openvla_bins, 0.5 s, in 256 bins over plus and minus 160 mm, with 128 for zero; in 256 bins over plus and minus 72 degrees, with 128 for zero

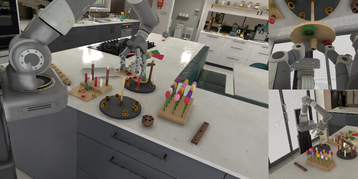R -42 -117 985, -45 89 -6, 75 34 -56, 13, tips 0 -20 175, 30 95 176, 0 17 177, -30 97 176. Base. Camera 569, 14 -89 -43

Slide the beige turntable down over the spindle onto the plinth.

125 150 138 128 128 128 0 128 128 128 128 128 128 128 128 128 128 128 128 128 128 128
